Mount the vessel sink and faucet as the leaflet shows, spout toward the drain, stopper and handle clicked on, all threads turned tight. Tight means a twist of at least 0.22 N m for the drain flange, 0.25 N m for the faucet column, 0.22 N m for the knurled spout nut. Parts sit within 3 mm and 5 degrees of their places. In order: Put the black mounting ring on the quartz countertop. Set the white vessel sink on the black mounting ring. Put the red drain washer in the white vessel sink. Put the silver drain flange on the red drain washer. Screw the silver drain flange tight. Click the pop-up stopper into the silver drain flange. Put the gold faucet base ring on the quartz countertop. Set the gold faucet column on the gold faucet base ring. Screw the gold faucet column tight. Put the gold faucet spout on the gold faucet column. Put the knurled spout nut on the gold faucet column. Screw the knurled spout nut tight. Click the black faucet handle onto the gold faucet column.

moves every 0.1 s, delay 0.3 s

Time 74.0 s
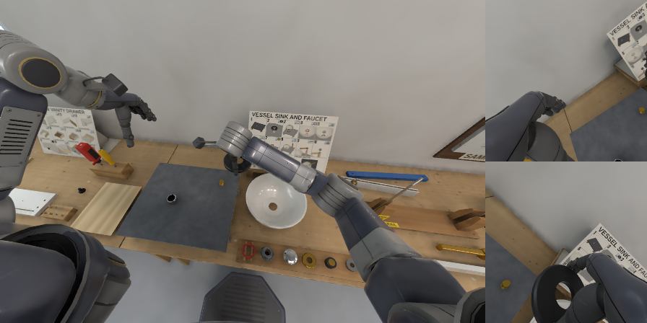C549 R496616352504600501504499600096t515488623i521607624m504608625r484632609l467611597e563595302 L428574345500600500487500401096t515512623i521394624m504394625r487393622l472396602e381570275

B516531498
B514527498
B511522499
B508516499
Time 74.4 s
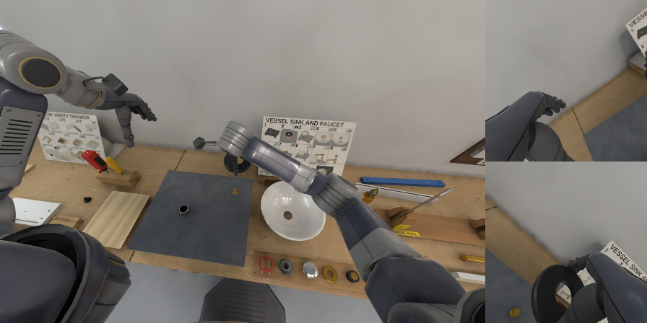C549 R496616352504600501504499600096t515488623i521607624m504608625r484632609l467611597e563595302 L428574345500600500487500401096t515512623i521394624m504394625r487393622l472396602e382570275

B505511499
B503506500
hold
hold
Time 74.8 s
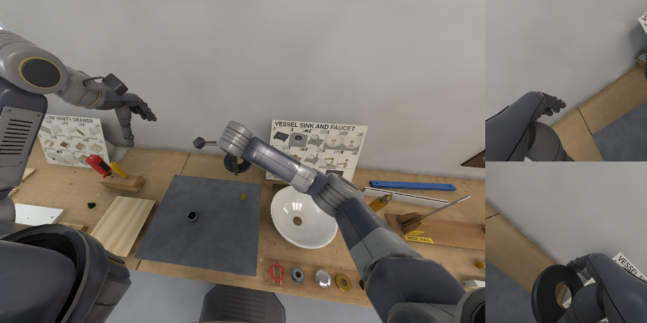C549 R496616352504600501504499600096t515488623i521607624m504608625r484632609l467611597e563595301 L429574345500600500487500401096t515512623i521394624m504394625r487393622l472396602e382570275

hold
hold
hold
hold
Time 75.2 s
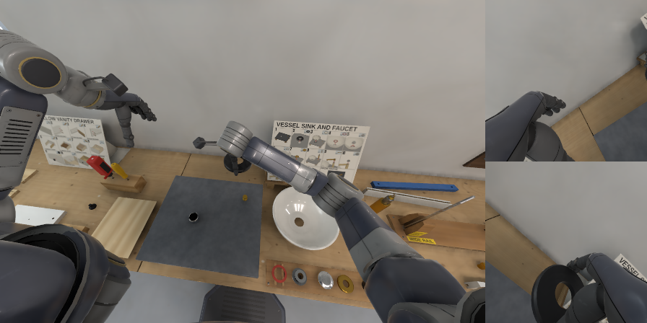C549 R496616352504600501504499600096t515488623i521607624m504608625r484632609l467611597e563595302 L428574345500600500487500401096t515512623i521394624m504394625r487393622l472396602e381570275

hold
hold
hold
R498501497500498500500
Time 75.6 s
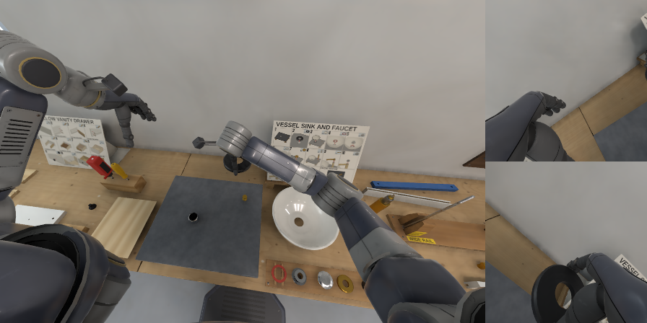C549 R496616352504600501504499600096t515488623i521607624m504608625r484632609l467611597e562595302 L428574345500600500487500401096t515512623i521394624m504394625r487393622l472396602e381571275

R494504495500496500500
R488508492500492500500
R482511490500489500500
R477514487500486500500
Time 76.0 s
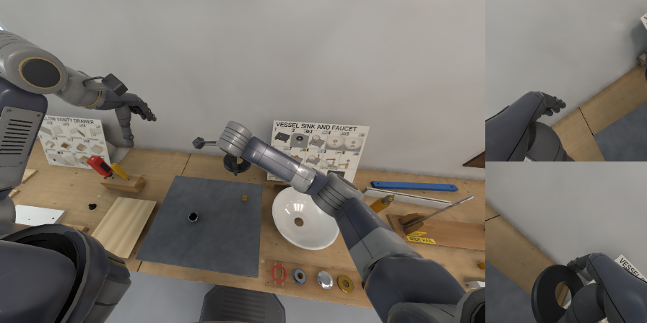C549 R495616352504600501503499600096t515488623i521607624m504608625r484632609l467611597e562595302 L428574345500600500487500401096t515512623i521394624m504394625r487393622l472396602e381571275

R475517486500484501500
R474517486500483501500
R474518486500483500500
R474517486500483500500e495503498
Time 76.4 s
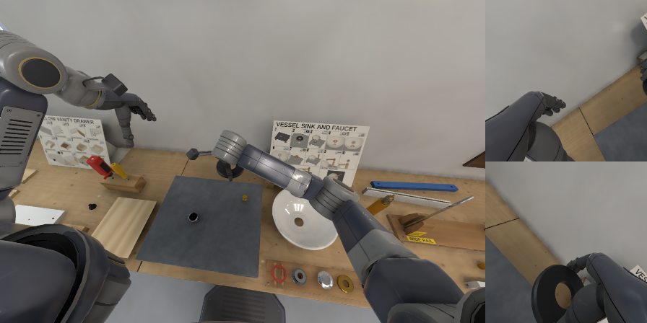C549 R487621348504600502487499599096t515488623i521607624m504608625r484632609l467611597e560597301 L428574345500600500487500401096t515512623i521394624m504394625r487393622l472396602e381571275

R474517485500483501500e495502499
R474517485501483501500
R474517486501484500500
R474517486500484500500
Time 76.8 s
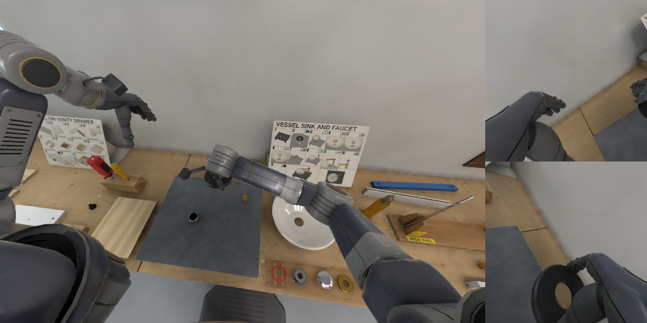C549 R475629342504600502462499592096t515488623i521607624m504608625r484632609l467611597e558600299 L428574345500600500487500401096t515512623i521394624m504394625r487393622l472396602e381571275

R474518485500483501500
R474517486500483501500
R475516486500484500500
R477515487500486500500
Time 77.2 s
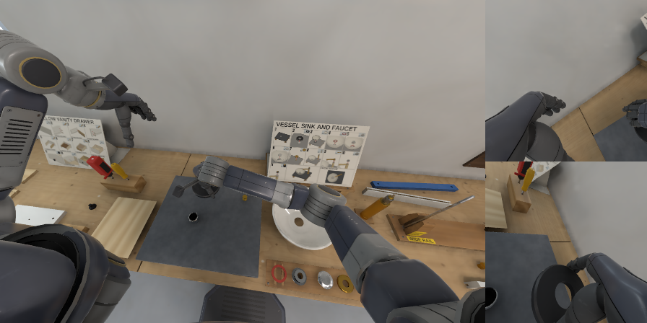C549 R463637337503600503440499580096t515488623i521607624m504608625r484632609l467611597e554601298 L428574345500600500487500401096t515512623i521394624m504394625r487393622l472396602e381570275

R480513489500488501500
R486508492500491501500
R493504495500494501500e495496502
R497501497
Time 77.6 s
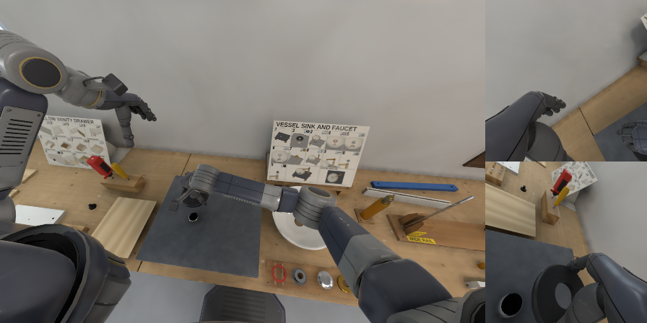C549 R453644331502600504424499564096t515488623i521607624m504608625r484632609l467611597e548602298 L428574345500600500487500401096t515512623i521394624m504394625r487393622l472396602e381570275

hold
hold
hold
R503502493
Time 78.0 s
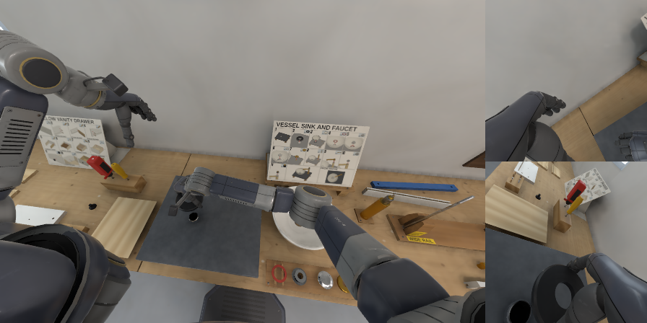C549 R447648329501600504416499555096t515488623i521607624m504608625r484632609l467611597e546602298 L428574345500600500487500401096t515512623i521394624m504394625r487393622l472396602e381570275

R504506487
R505510480501500500500
R507513475
R507514475
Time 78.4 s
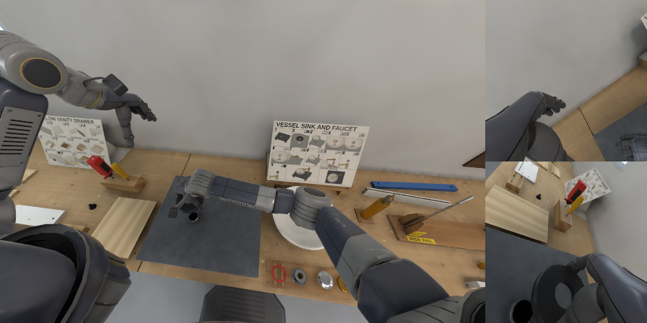C549 R448649327501600504416499555096t515488623i521607624m504608625r484632609l467611597e547602297 L428574345500600500487500401096t515512623i521394624m504394625r487393622l472396602e381571275

R506514479
R504513486
R502511493
R501511498
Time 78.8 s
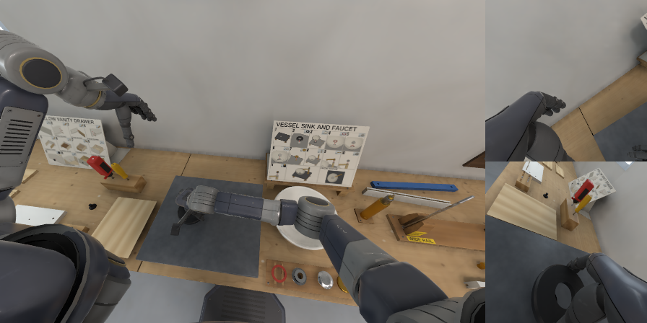C549 R450655318501600505416498555096t515488623i521607624m504608625r484632609l467611597e550608293 L428574345500600500487500401096t515512623i521394624m504394625r487393622l472396602e381571275

R501513499
R501514499e499501499
R501514499
R501509499501500500500
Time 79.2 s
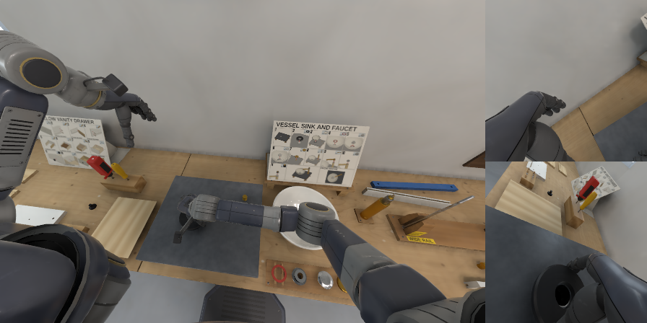C549 R450661315501600504416498555096t515488623i521607624m504608625r484632609l467611597e551611291 L428574345500600500487500401096t515512623i521394624m504394625r487393622l472396602e381571275

R501505499
R500502499
hold
hold
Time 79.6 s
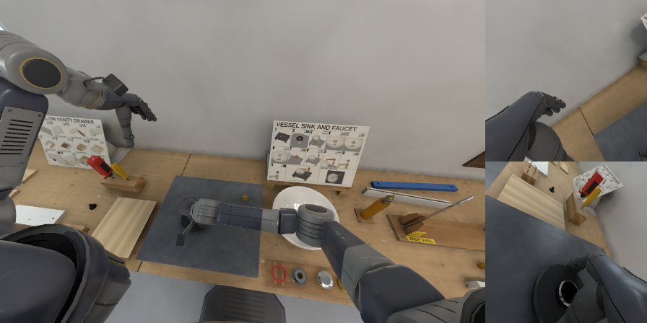C549 R451667315501600505416498555096t515488623i521607624m504608625r484632609l467611597e551612290 L428574345500600500487500401096t515512623i521394624m504394625r487393622l472396602e381571275

Rt500510503i499493502m500498500r500502499l499504497 Lt500496501i500504501m500504500r500504500l500503502
Rt500503501i500498501m500499500r500501500l500501499 Lt500489501i500512501m500512500r500512500l500509505
Rt500499500i500501500m500501500 Li500513501m500512500r500512500
Rt500499500i500503499m500503499r500501499l501500500 Lt500487500i500511500m500512500r500512500l501509504
Rt500498499i500504498m500504498r500502497l500503498 Lt500488500i500511500m500512500r500512500l501510503
Rt500497498i500504497m500505497r500504495l500504497 Lt500487500i500511500m500512500r500512500l500510502
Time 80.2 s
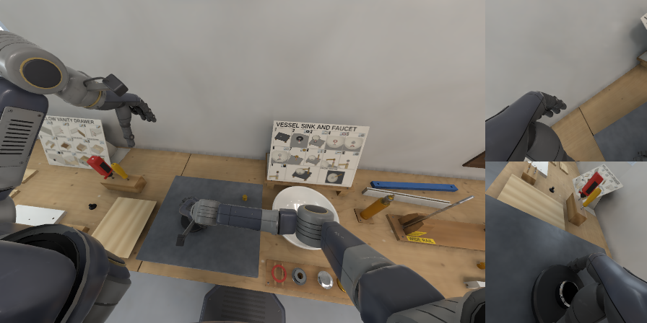C549 R450667315501600505416498555096t515487623i521607624m504608625r484633608l466614595e550613289 L428574345500600500487500401093t515507624i521400626m504399625r488398622l472399604e381571275

Rt499488492i500510493m500508494r502501496l501506494 Lt500494500i500511500m500511500r500511500l500507501
Rt500492495i500513492m500505496r503494502l504503497 Lt501484499i500506500m500503500r500505500l500505500
Ri500505496m500502498r503489506l504500500 Lt500498500m500502500r500502500
Rt502500500i500499500r502488508l503497503 Lt500499500i500502500m500501500r500502500l500504500
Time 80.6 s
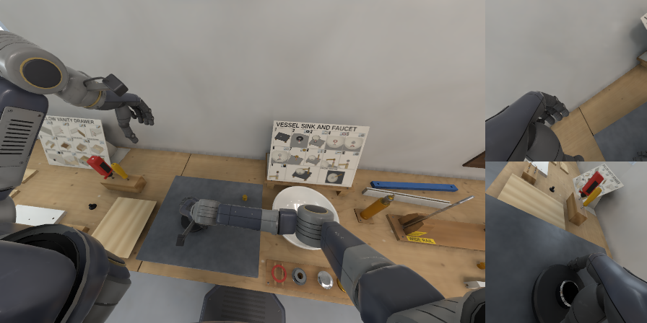C549 R450667315501600505416498555096t515485622i521609623m504612623r484635606l466616594e550612289 L428574345500600500487500401061t515492624i521416626m504415625r488415622l473413609e381571275

Rt501500500i500496502r501489507l502496504 Lt501481496i500513498m500509499
Rt501501500r501492505 Lt499500500i500500499m500502500
Li500497500
hold
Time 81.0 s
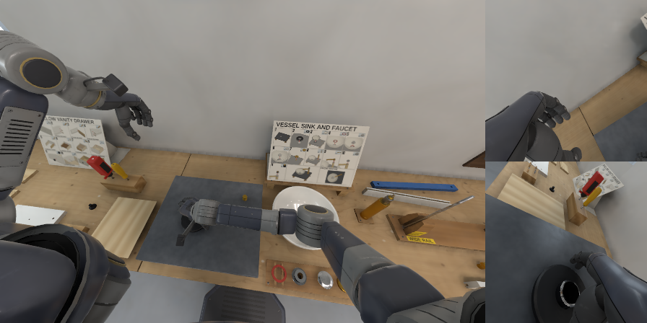C549 R450667315501600505416498555096t516477617i521618617m504617619r487625610l471617593e550612289 L428574345500600500487500401048t515484624i521422626m504420625r488420622l473418609e381571275

R501499499
R501496499
R503492500
R508486503 L505502498500502500500
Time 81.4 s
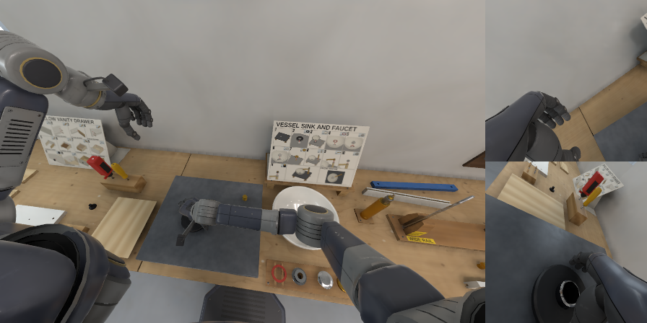C549 R450667315501600505416498555096t517478617i521616618m504617619r488617615l472613596e550612289 L428574345500600500487500401045t515483624i521423625m504422625r488422622l473420609e381571275

R514482508500499501500 L511506497500504500500
R523481516500498500500 L520512496500508500500
R532482522500498500500 L527518496501512500500
R539484526499498501500e533493504 L533523495501515500500
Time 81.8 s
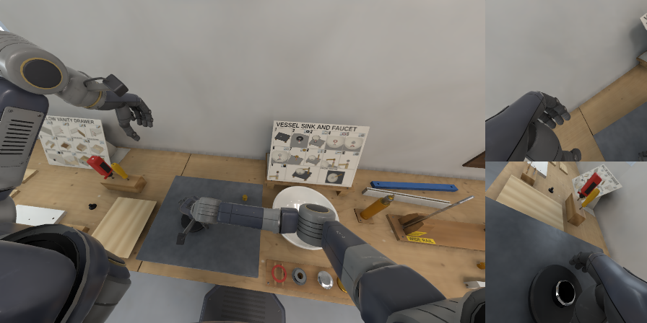C549 R452664316501600505416498555096t517478617i521616618m504617619r488617615l472613596e552612290 L429575345500600500486500401047t514484624i521423625m504422625r488422622l473420609e381571276

R544487526499497501500e536492502 L538525494501517500500
R547490522500497500500e537494496 L539526494500518500500
R549492517500498500500e536497491 L539526493500518500500
R551496512499498500500e537499486 L539526493501517499500
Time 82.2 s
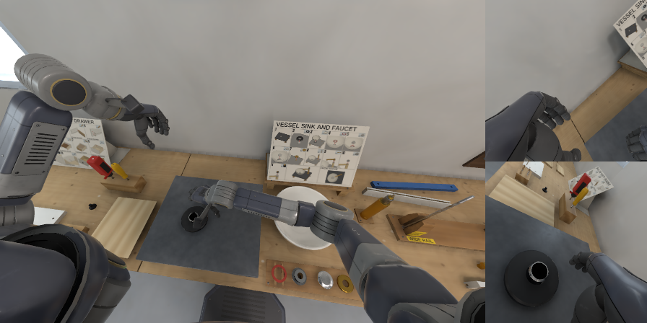C549 R465656326500600505415497552096t517478617i521616618m504617619r488617615l472613596e564610292 L440582344500600500470500405047t514484624i521423625m504422625r488422622l473420609e384577278

R553499508499497500500e537499482 L539526493501517499500
R553500503500497500500e537500478 L538527494501518500500
R553499498500498500500e535500474 L539527494501518500500
R554499493499498500500e534500470 L539526494500517499500
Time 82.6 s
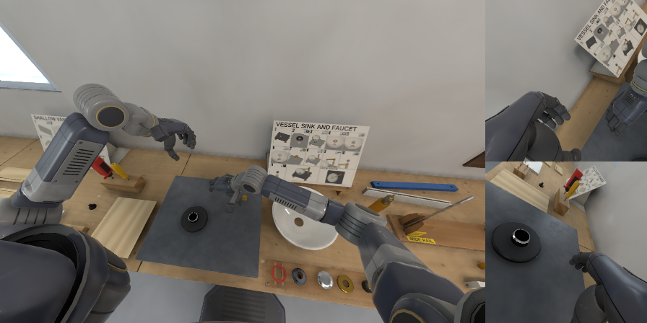C549 R486653334499600505413497549096t517478617i521616618m504617619r488617615l472613596e580608287 L456594341500600501445501416047t514484624i521423625m504422625r488422622l473420609e388586282

R554499489499497500500e532499467 L538526494500517499500
R553500487499497500500e529498465 L538527494501518499500
R553500486499498500500e526496464 L538526494501518499500
R553500486499498500500e523495464 L538526494501517499500
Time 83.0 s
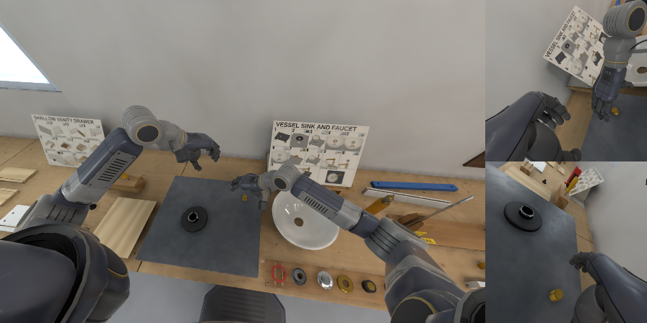C549 R509653334498600504411496546096t517478617i521616618m504617619r488617615l472613596e596609275 L473606339501600501425502434047t514484624i521423625m504422625r488422622l473420609e394593287

R553500486499497500500e520495465 L538527494500517499500
R553500486500497500500e517494466 L537527494500517500500
R552499485499497500500e514493467 L537527494501517500500
R552499485499498500500e511493470 L538526495501518499500
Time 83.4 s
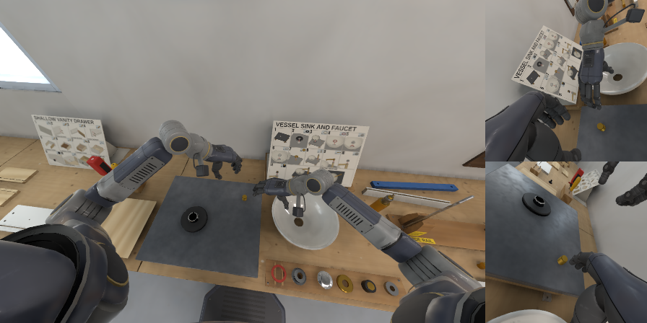C549 R529653329497600504410496543096t517478617i521616618m504617619r488617615l472613596e608608258 L488617337502600501411502454047t514484624i521423625m504422625r488422622l473420609e402598292

R552500486499498500500e509493473 L538526494500518499500
R552500486499497500500e507493476 L537526494500517499500
R552499486500497500500e506491480 L537527495500517499500
R552499485500498500500e506491483 L537527495500517499500
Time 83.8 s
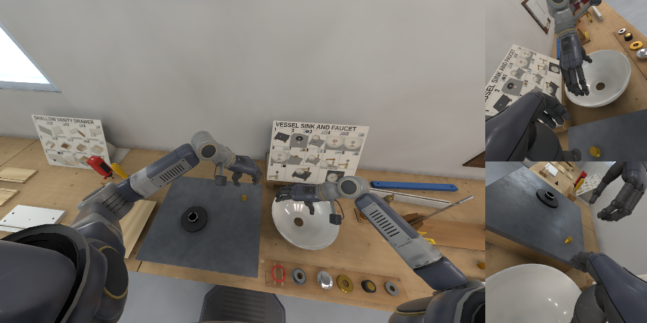C549 R555653322496600503408495539096t517478617i521616618m504617619r488617615l472613596e614605243 L507631335503600501401503483047t514484624i521423625m504422625r488422622l473420609e412601300

R551500485499498500500e506491487 L536526494501517498500
R546500487499498500500e505491492 L533523494501516499500
R538499489499498500500e504492496 L528519496500513499500
R527499492e503495499 L519513497500509499500
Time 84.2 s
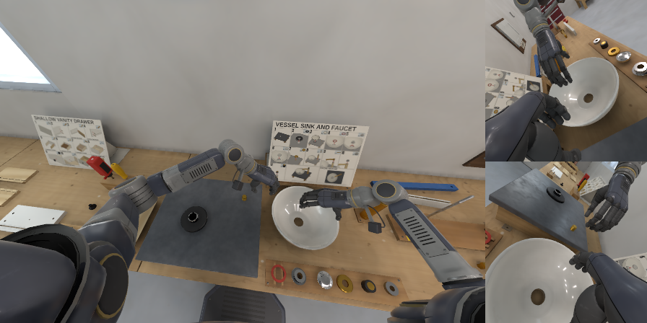C549 R576653317496600503407495535096t517478617i521616618m504617619r488617615l472613596e616602232 L522642333503600499400503507047t514484624i521423625m504422625r488422622l473420609e427602307

R516499495500499499500e503496500 L510508498500505499500
R506499497 L503503499501502499500
hold
L499499499500500500500
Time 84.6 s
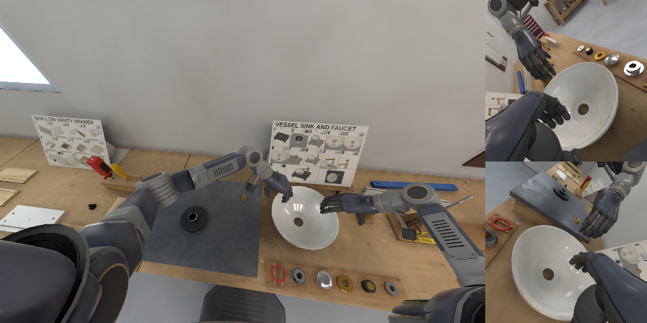C549 R595653312495600502406494533096t517478617i521616618m504617619r488617615l472613596e618599229 L535652331504600498404504529047t514484624i521423625m504422625r488422622l473420609e440603311

L499499499
hold
hold
R498499499 L498499499
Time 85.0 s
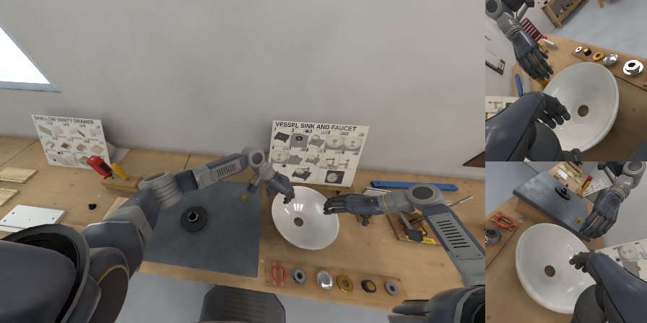C549 R598653311495600502405495532096t517478617i521616618m504617619r488617615l472613596e618598229 L538653331505600499405505532047t514484624i521423625m504422625r488422622l473420609e442603311

R497499500
L498499498
hold
hold
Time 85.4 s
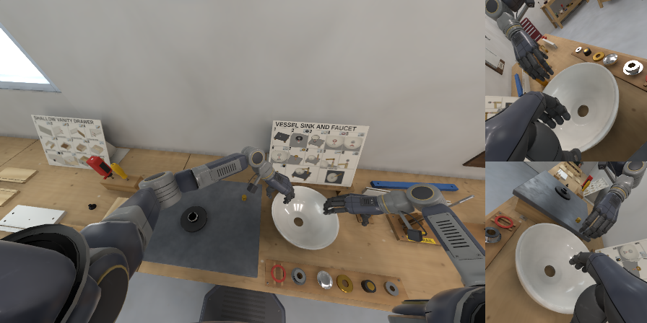C549 R598653311496600502405495532096t517478617i521616618m504617619r488617615l472613596e618598229 L537653331504600499405505532047t514484624i521423625m504422625r488422622l473420609e441603311

hold
R499500499t498505504i500491505m500492505r500491505l500487509 L499502500
R499502499t498509506i500488507m500488506r500488506l500484510 L498504500
R499503499i500488506m500488505r500488505 L498507499
R498504499t500509504i500488503m500488502r500489502l500491504 L498510499
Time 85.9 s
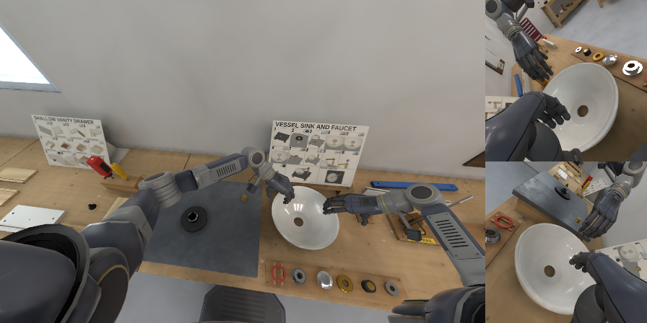C549 R598653311496600502405495532096t517478617i521616618m504617619r488617615l472613596e618598229 L537653331504600499405505532047t514484624i521423625m504422625r488422622l473420609e441603311

R498505499t500514502i500490501m500488500r500488501l500489503 L498511500
R499505499t500512502i500488500m500488500r500488500l500488502 L498511500
R499505499t500511500i500489500m500488500r500488500l500491500 L499512500
R498505499t500512500i500488500m500488500r500488500 L499512499
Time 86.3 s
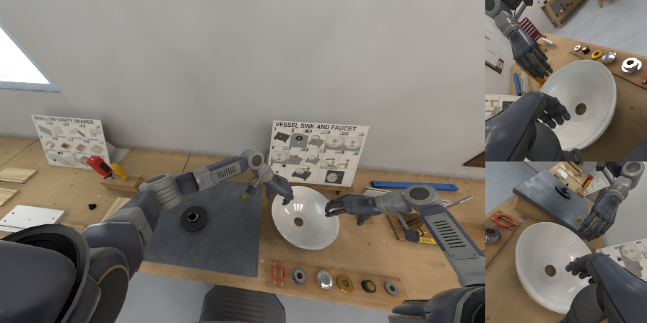C549 R597655311495600502405495532096t515489623i521599626m504601625r488601622l473592608e618599229 L537657331504600498405505532047t514484624i521423625m504422625r488422622l473420609e442604310

R498505499t500511500i500488500m500488500r500488500 L498510500
R499505499t500512500i500495500m500495500r500495500 L498510499
R499505500t500504500i500495500m500495500r500495500 L499509499
R499504500t500504500 L499508499
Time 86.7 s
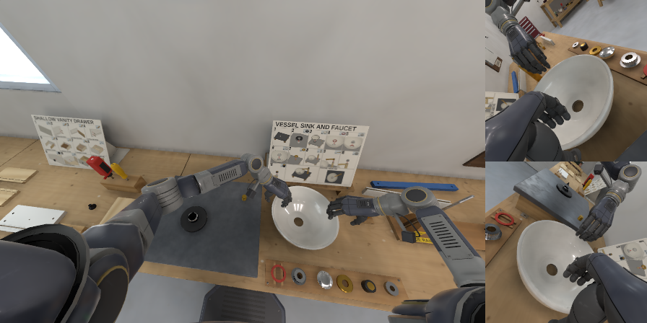C549 R597657311495600502405495532065t515505624i521585625m504585625r488585622l473580609e617600229 L537662331504600498405505532047t514484624i521423625m504422625r488422622l473420609e442606308

R499504499t500499500i500499500m499500500 L499507500e502500500
R499505499t500506500i500497500m500499500 L499508499e502500500
R499505499t500503500i500499500m500499500 L499507499e502501499
R498505499t500505500i500497500m500498500 L499507499e502502499
